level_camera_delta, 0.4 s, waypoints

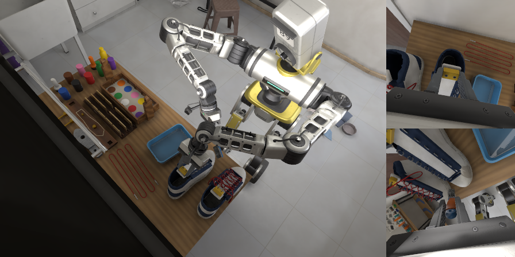R 129 907 478, 19 84 -50, -28 54 80, 21. L 13 898 316, -32 89 -32, -71 0 71, 35. Base. Camera 1859, 5 87 49, 100 -5 0

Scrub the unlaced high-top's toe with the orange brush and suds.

R487490522485452533479 L500500500500500500466 B500500500
